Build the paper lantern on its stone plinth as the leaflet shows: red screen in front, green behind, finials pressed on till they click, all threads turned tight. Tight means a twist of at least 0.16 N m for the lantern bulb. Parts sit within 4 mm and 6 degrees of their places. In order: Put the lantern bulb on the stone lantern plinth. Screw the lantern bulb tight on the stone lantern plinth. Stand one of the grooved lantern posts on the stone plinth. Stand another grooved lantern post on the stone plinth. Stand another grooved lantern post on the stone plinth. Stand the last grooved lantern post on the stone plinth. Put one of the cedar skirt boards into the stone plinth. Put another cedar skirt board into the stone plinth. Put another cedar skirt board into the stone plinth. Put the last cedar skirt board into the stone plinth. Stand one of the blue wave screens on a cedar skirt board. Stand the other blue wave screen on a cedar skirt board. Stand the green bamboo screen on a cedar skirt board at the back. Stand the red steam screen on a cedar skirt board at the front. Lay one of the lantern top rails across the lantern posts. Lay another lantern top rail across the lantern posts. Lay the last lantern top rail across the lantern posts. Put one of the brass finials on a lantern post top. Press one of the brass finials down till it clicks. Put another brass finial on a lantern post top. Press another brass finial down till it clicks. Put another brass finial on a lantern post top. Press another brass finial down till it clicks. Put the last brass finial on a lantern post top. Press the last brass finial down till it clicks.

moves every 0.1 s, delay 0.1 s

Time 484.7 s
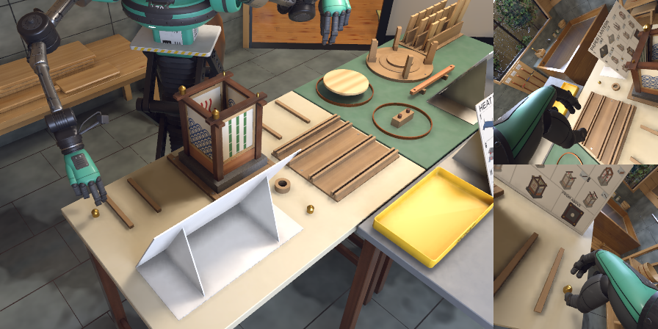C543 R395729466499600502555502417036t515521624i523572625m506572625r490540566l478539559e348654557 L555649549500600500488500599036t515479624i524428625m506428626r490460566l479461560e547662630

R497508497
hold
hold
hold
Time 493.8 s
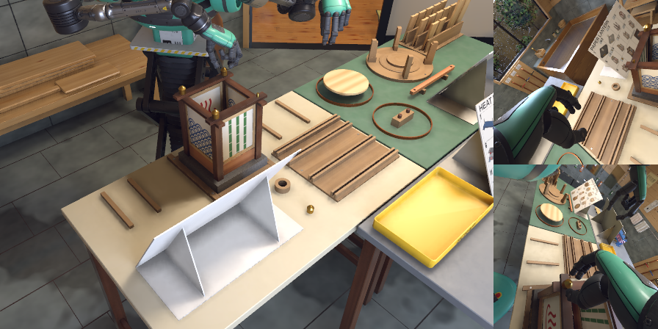C543 R482669543499600502598500520021t515530624i523566625m506567625r490540566l478539559e377632544 L555650549500600500488500599036t515479624i524428625m506428626r490460566l479461560e546662631

Rt500504500i500495500m500496500
Rt500504500i500495500m500496500
Rt500504500i500495500m500496500
Rt500504500i500495500m500496500
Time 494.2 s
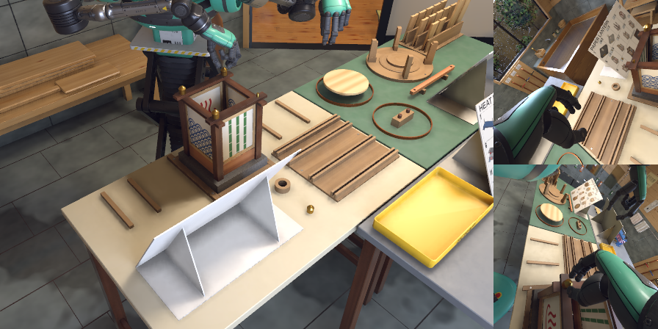C543 R482669543499600502598500520013t515534624i523561626m506563625r490540566l478539559e377632544 L555650549500600500488500599036t515479624i524428625m506428626r490460566l479461560e546662631

Rt500504500i500495500m500496500
Rt500504500i500494500m500496500
Rt500505500i500494500m500496500
R500502500t500505500i500494500m500496500
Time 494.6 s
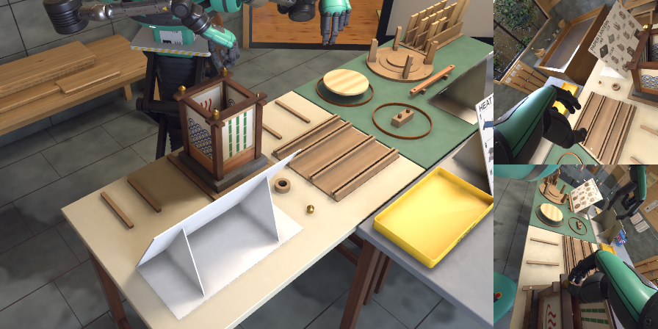C543 R482669543499600502598500520003t515539625i524555626m506558625r490540566l478539559e377632544 L555650549500600500488500599036t515479624i524428625m506428626r490460566l479461560e546662631

R500504500m500495501
R500505500m500495500
R500505500t500502499i500498499m500500499
R499507500t500509497i499494498m500499498r500500499l501500499
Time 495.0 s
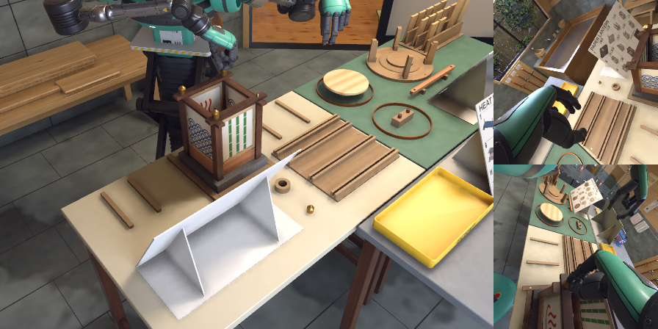C543 R482670543500600502598500520000t515541625i524551626m506552625r490540566l478539559e377632544 L555650549500600500488500599036t515479624i524428625m506428626r490460566l479461560e546662631

R499509500m500499499r500500498
R499511500i498493498m500498500l500501498
R499512500r500500498
R499515500
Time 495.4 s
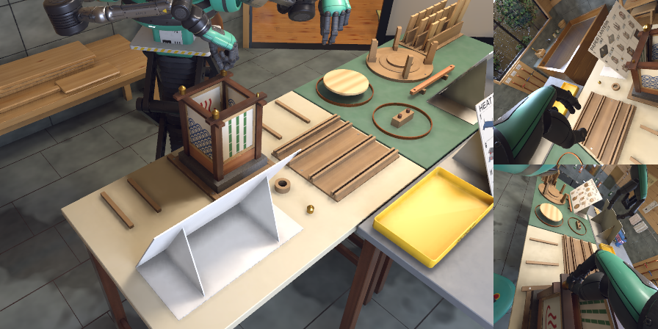C543 R482671543501600501598499520000t515542625i524550626m506553624r490540564l479539558e377633545 L555649549500600500488500599036t515479624i524428625m506428626r490460566l479461560e546661631

R499517499
R498518499
R498520499
R501500498500500500500
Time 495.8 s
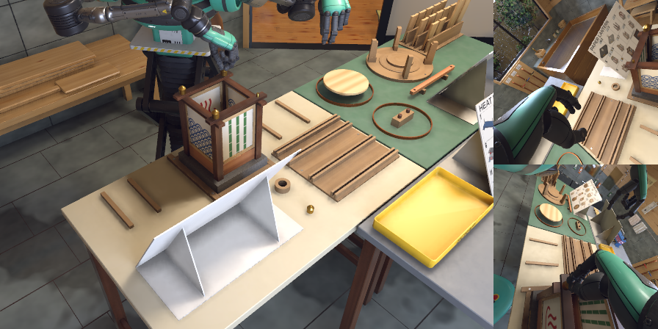C543 R483671544501600501598498520000t515541625i524550626m506552624r490540564l478540557e377633545 L555649549500600499488501599036t515479624i524428625m506428626r490460566l479461560e546661631

R501500498
hold
hold
hold
